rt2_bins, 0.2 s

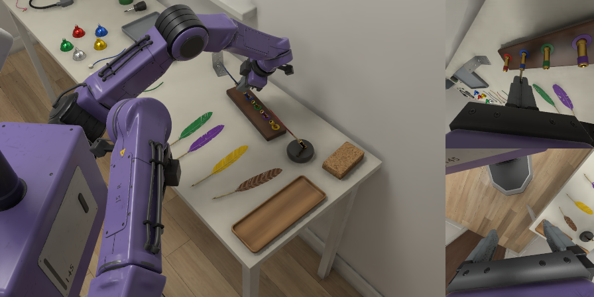R 288 56 303, 0 0 -100, 0 100 0, 94. L 393 636 87, -46 28 -84, -1 -95 -32, 4. Camera 474 -368 965, -10 65 -76, 99 10 -4

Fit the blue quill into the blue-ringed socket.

0 128 128 128 128 128 128 0 129 129 125 128 128 128 255
